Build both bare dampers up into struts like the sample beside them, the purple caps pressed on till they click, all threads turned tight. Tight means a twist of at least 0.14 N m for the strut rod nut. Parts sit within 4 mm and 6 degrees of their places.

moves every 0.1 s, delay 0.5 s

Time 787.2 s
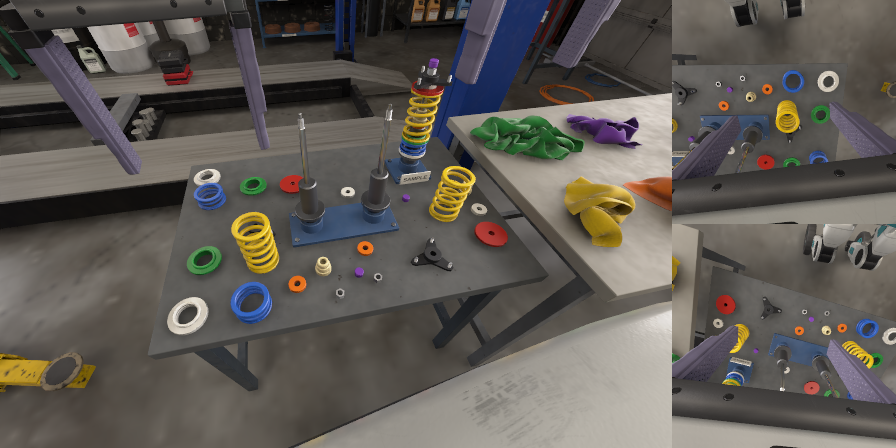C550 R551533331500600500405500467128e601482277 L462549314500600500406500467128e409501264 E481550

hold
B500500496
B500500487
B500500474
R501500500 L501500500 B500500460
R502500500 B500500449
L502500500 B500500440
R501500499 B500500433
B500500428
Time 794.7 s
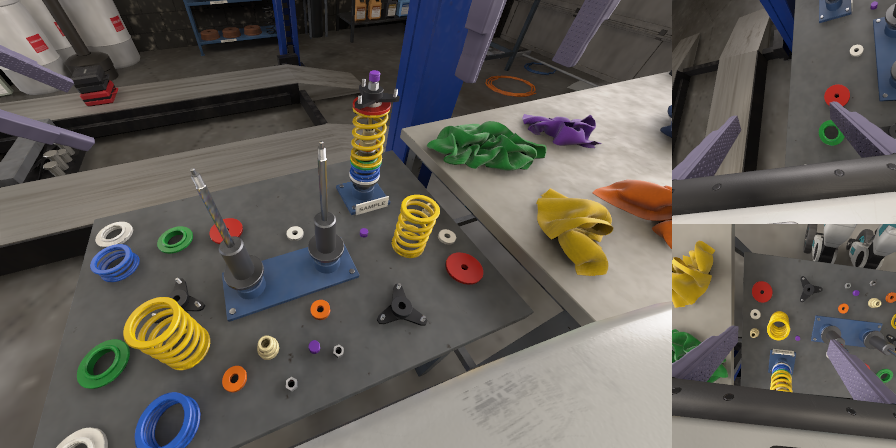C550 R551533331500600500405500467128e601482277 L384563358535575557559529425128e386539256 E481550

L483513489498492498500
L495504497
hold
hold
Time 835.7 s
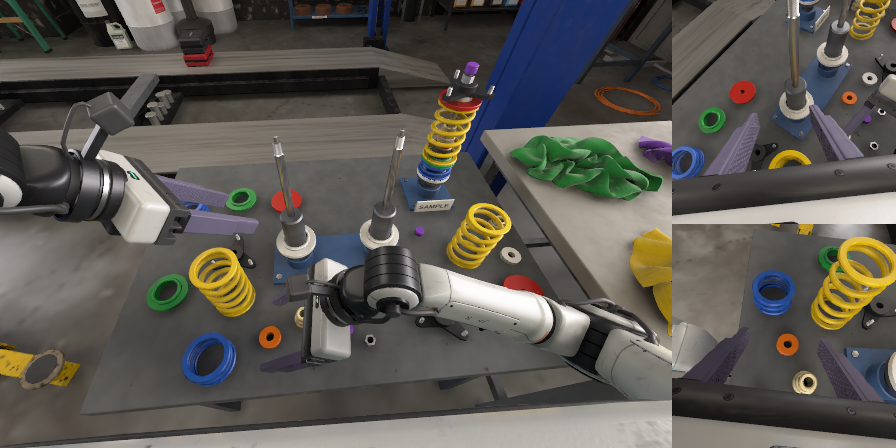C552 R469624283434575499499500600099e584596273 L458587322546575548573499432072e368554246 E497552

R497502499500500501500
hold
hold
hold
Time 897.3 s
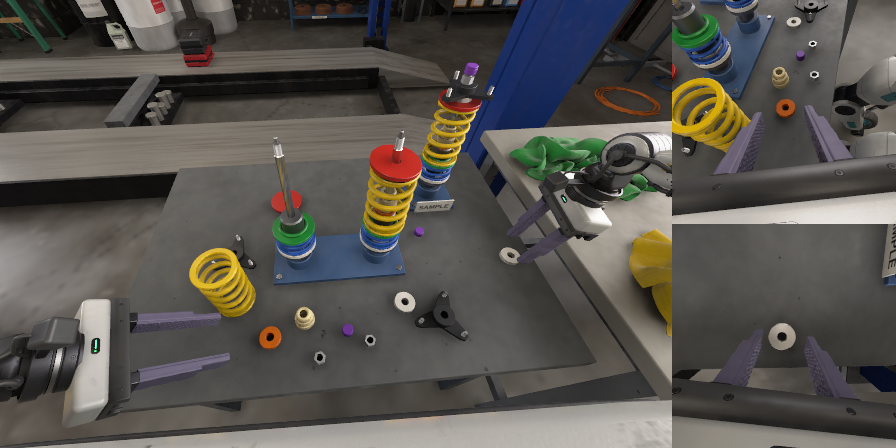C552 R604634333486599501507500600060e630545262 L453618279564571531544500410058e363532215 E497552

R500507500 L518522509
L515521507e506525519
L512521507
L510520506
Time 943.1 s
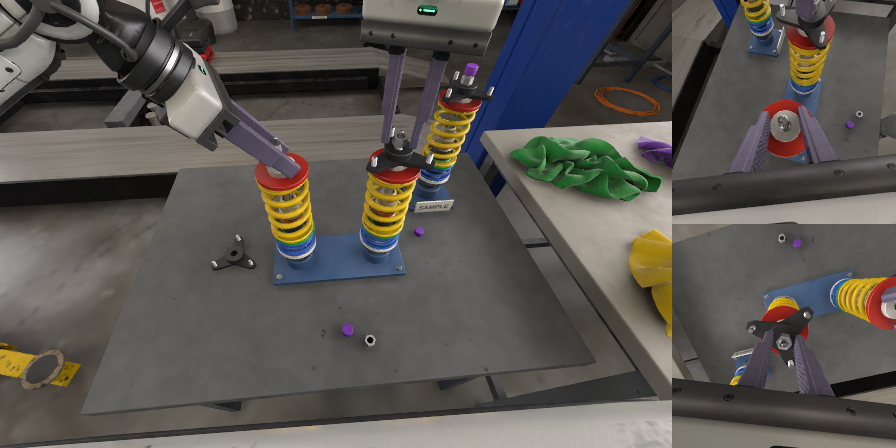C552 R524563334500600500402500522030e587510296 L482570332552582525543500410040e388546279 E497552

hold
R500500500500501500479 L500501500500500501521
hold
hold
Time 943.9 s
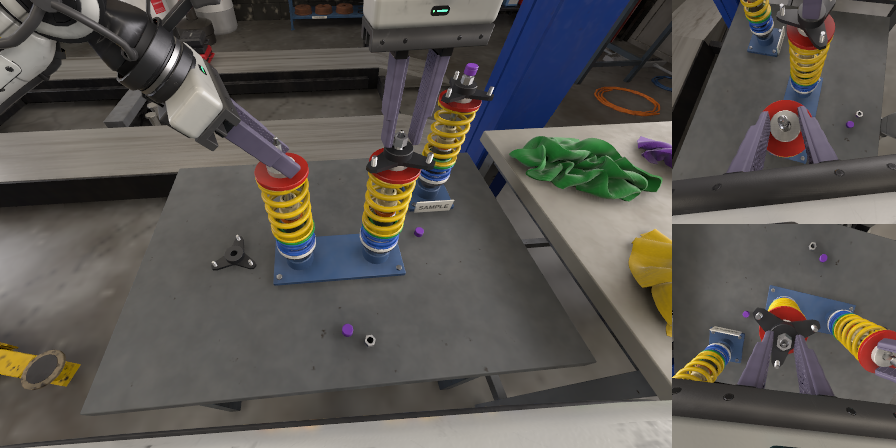C552 R524563334500600500401500484030e587512297 L481571332551582525543500410044e388546279 E497552

R500500501500552499500 L469498490501509498500
R500500501500553500500 L461507488500512498500
R500500501500554500500e500491496 L459518490500514498500
R500500501500554500500 L462527494500514498500
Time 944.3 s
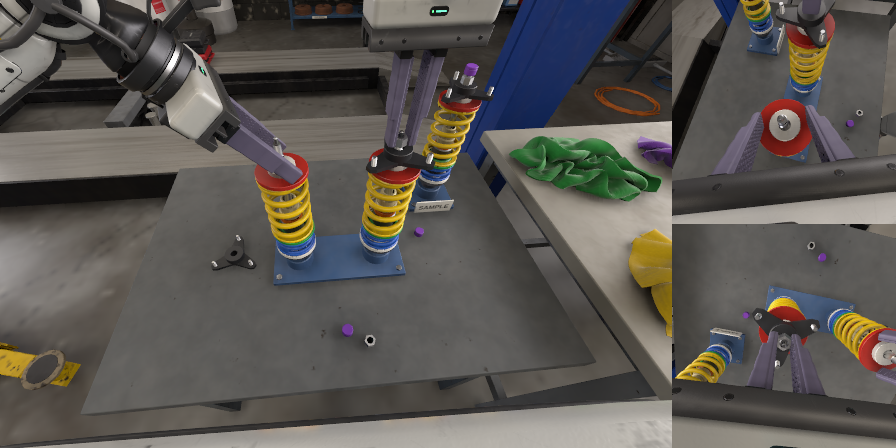C552 R523563334500600500400500490018e587511297 L481571331552582524543500410061e388546279 E497552

R500500500500553500500 L467536499500513499500
R500500500500553500500 L472540504500513500500
R500500500500554500500e499490495 L476543506500513500500
R500500500500554500500 L479544507500512500500
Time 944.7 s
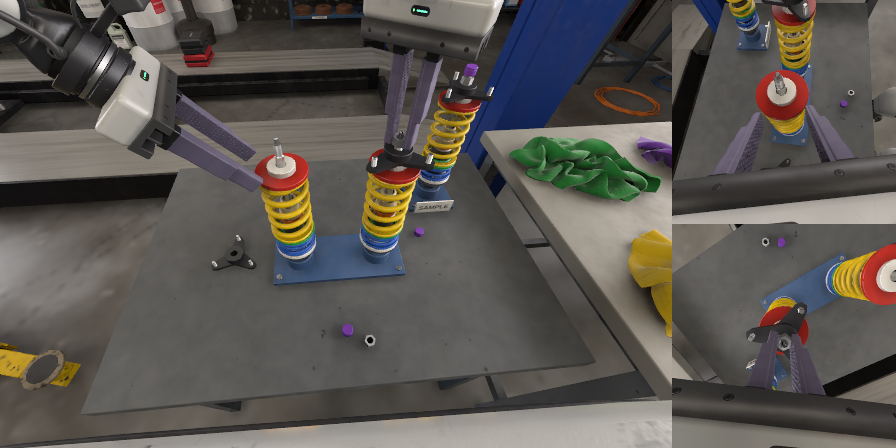C552 R524563334500600500421500562018e587509296 L467571327557580517529500404061e380548270 E497552

R500500500500553500500 L481546508500512501500
R500500500500553500500 L482546508501512502500
R500500500500553500500e497489495 L482546508501512503500
R500500500500553500500 L483546508501511503500
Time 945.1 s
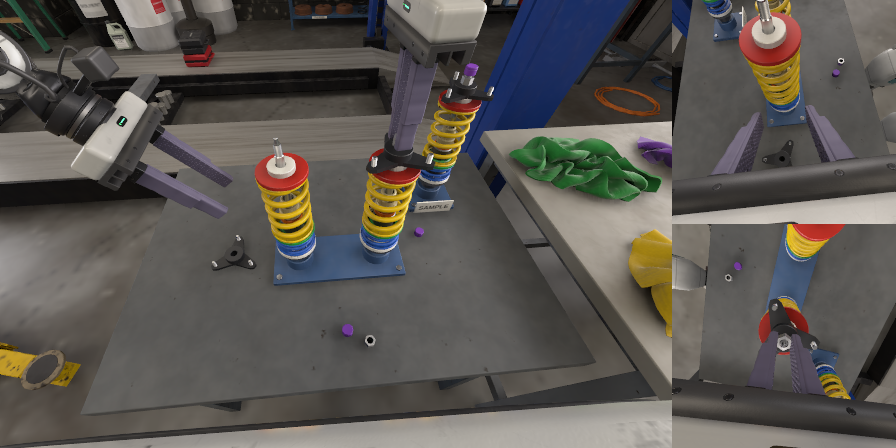C552 R523563334500600500490500600018e586506294 L453587327561579505509500400061e375553261 E497552

R500500500500553500500 L486546506501511503500
R500500500500554500500 L490544504501510503500
R500500500500554500500e495488494 L495534503501507502500
R500500500500553500500 L499524501500504501500
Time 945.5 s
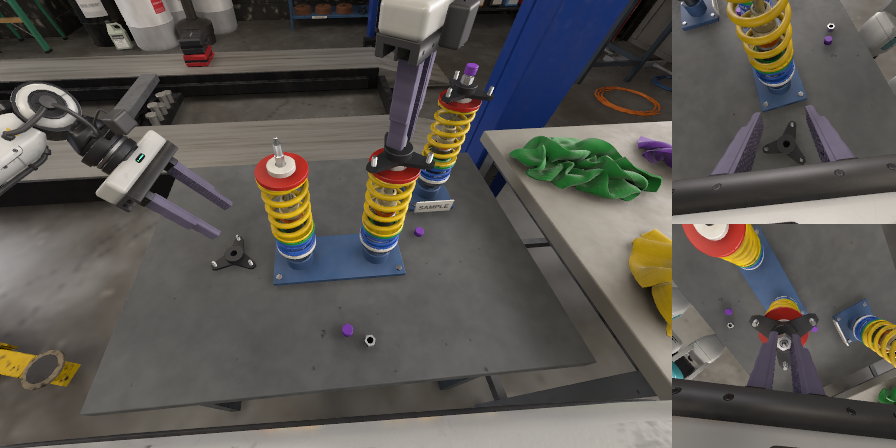C552 R523563334500600500565500576018e586501293 L444607330560580494491500400061e378560263 E497552

R500500500500553500500 L500513500500502501500
R500500500500553500500
R500500500500553500500e493487493
R500500500500553500500
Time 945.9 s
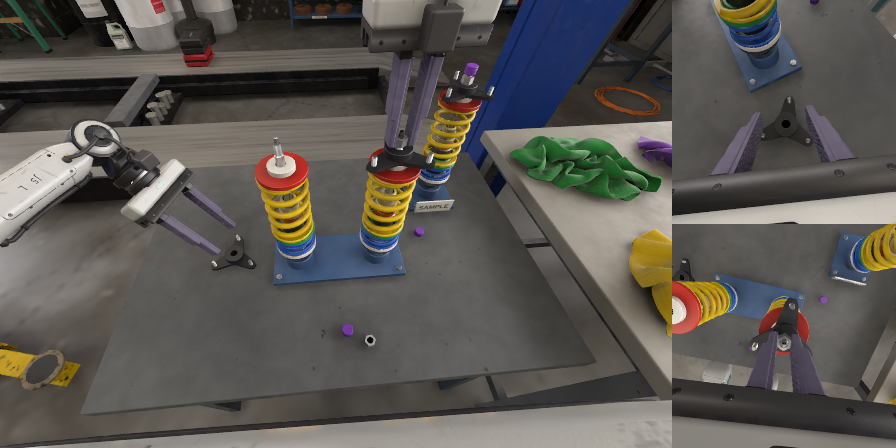C552 R524563334500600500600500505018e585497290 L439626333556582485475500403061e385565269 E497552

R500500500500554500500
R500500500500554500500
R500500500500553500500
R500500500500549500500
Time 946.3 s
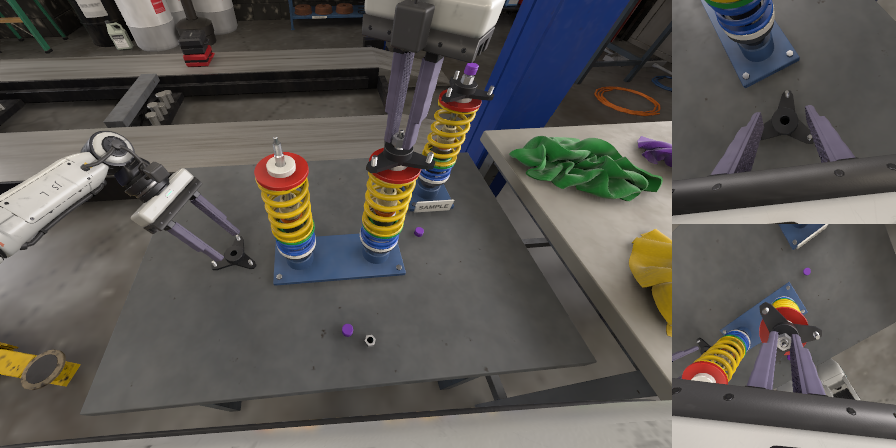C552 R524563334500600500573500432018e583492288 L439631333555582483472499404061e388567271 E497552

R500500500500531500500
R500500500500511500500
hold
hold
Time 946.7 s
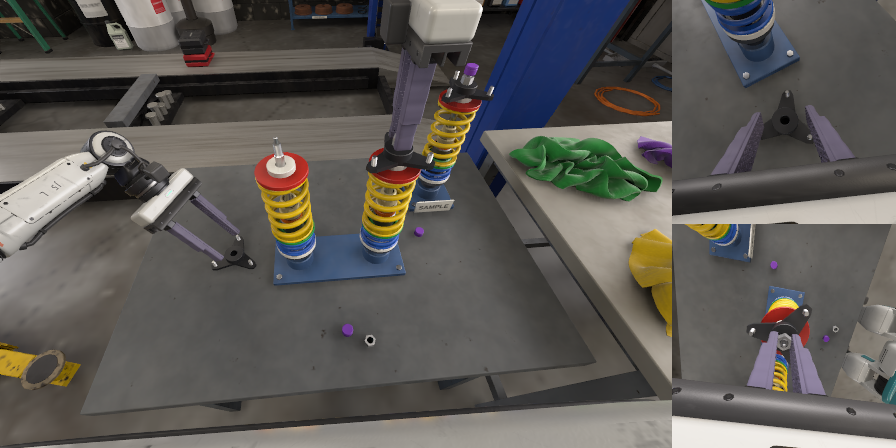C552 R524563334500600500501500400018e579487285 L439631333555582484472499404061e388567271 E497552

R500500500500499500512 L503509499
L506518499
L507521498
R500500500500497500500 L505517498
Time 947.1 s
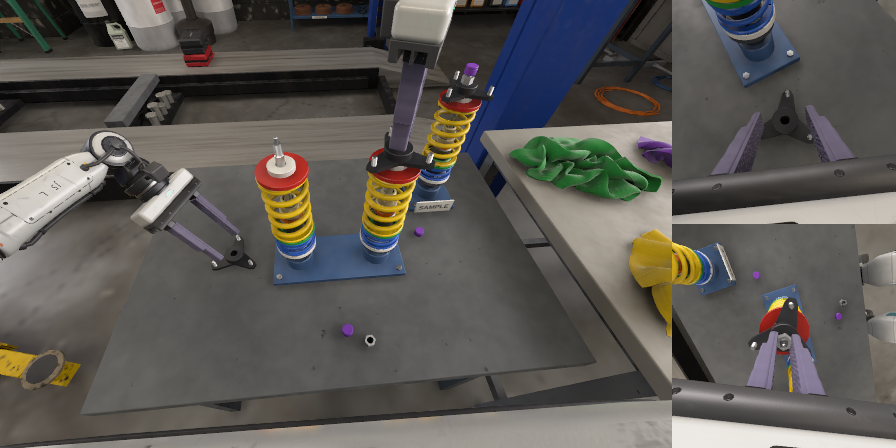C552 R524563334500600500464500407018e577484283 L439631333555582484472499404061e388567271 E497552

R500500500500478500500 L503510499
R500500500500458500500e506508506
R500500500500449500500
R500500500500447500500
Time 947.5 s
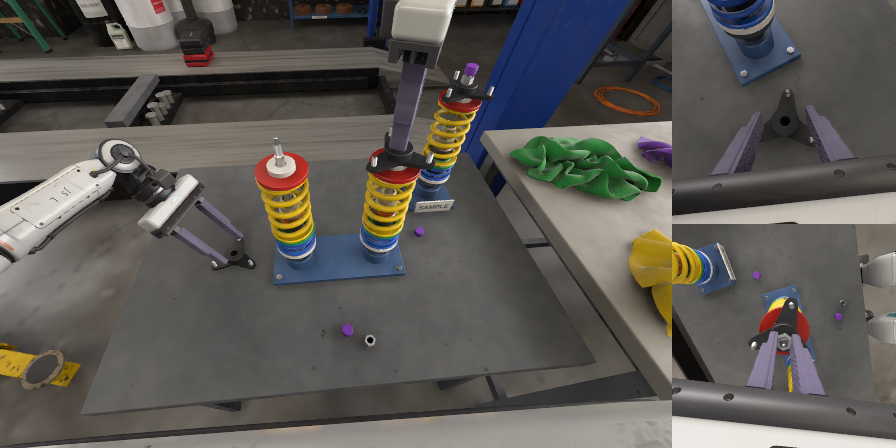C552 R524563334500600500465500406019e577484283 L441636333555582484472499404061e389569271 E497552

R500500500500446500500
R500500500500447500500
R500500500500447500500e505510506
R500500500500447500500
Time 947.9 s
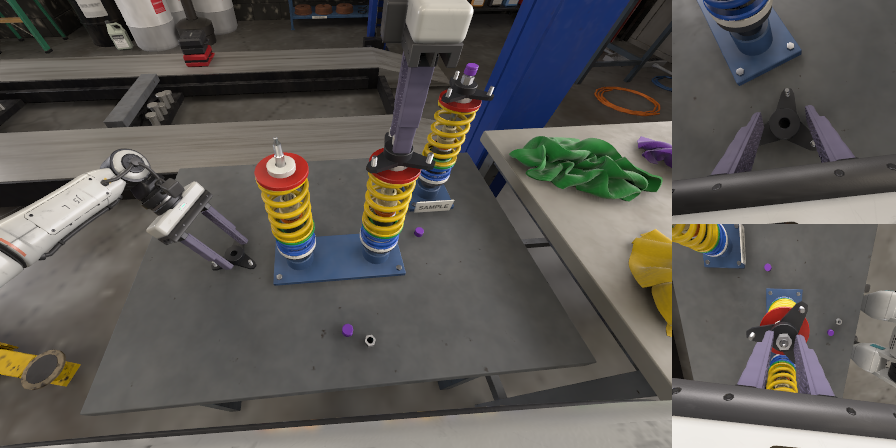C552 R524563334500600500506500400030e579486284 L442639332555582484472499404061e390571271 E497552

R500500501500447500500
R500500500500447500500
R500500500500446500500
R500500500500446500500e503508504
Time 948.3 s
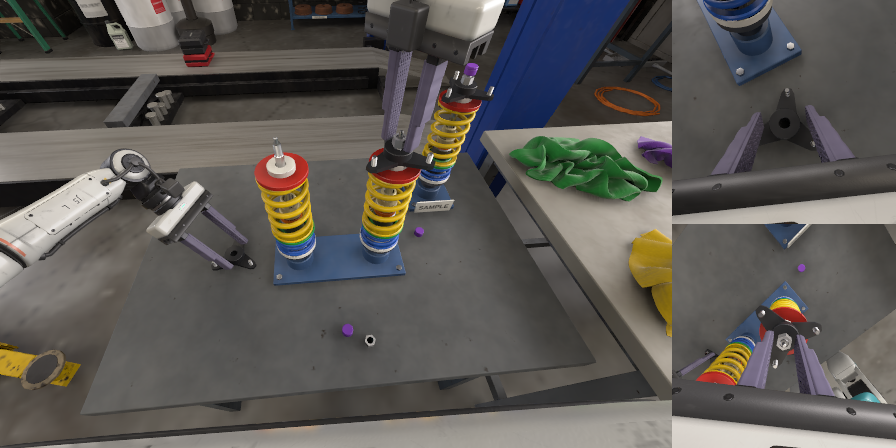C552 R524563334500600500576500435030e582492287 L442639332555582484472499404061e390571271 E497552

R500501500500447500500
R500500500500447500500
R500500500500447500500
R500500500500447500500
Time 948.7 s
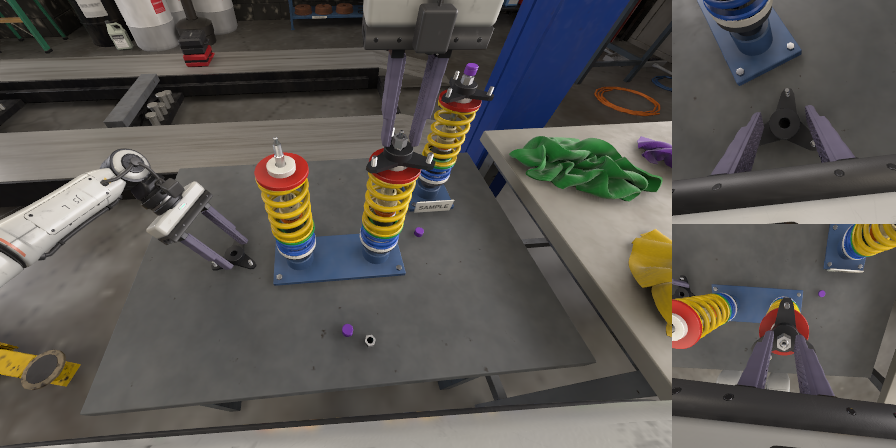C552 R524563334500600500599500510030e584496290 L442639332555582484472500404061e390571271 E497552

R500500500500447500500e501507503
R500500500500447500500
R500500500500446500500
R500500500500446500500
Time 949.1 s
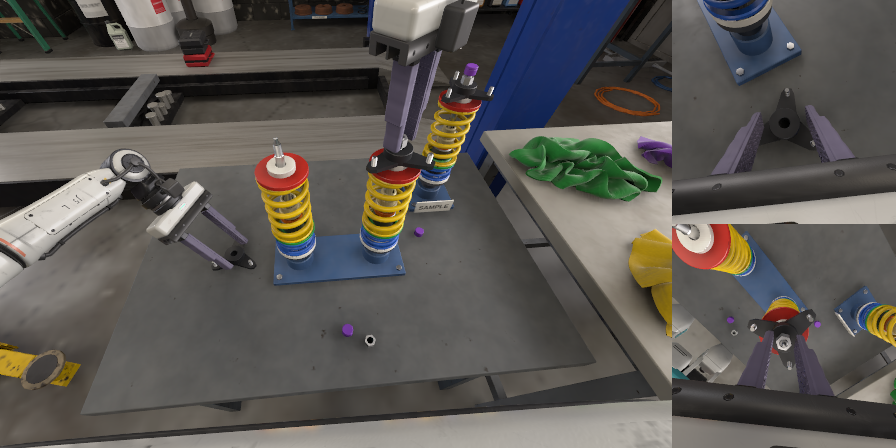C552 R524563334500600500561500579030e586501292 L442639332555582484472500404061e390571271 E497552

R500501500500447500500e500506503
R500500500500447499500
R500500499500447499500
R500500500500447500500
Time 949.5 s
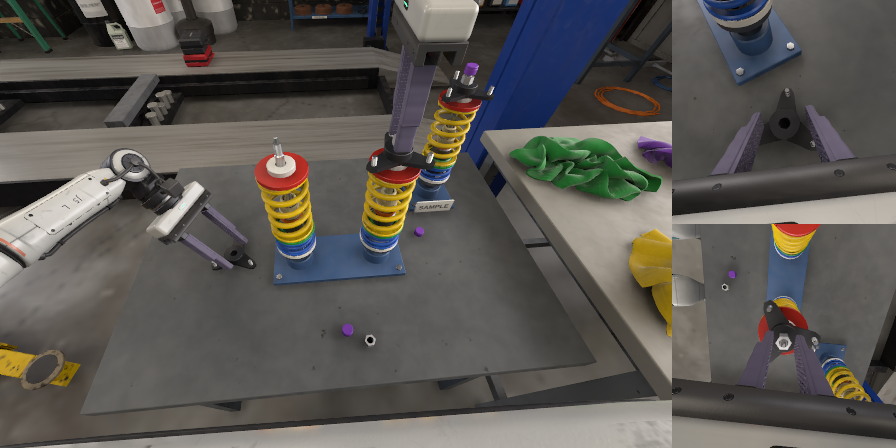C552 R524563334500600500486500599030e586504294 L442639332555582484472499404061e390571271 E497552

R500500500500447500500
R500500500500450500500e499503502
R500501500500468500500
R500500500
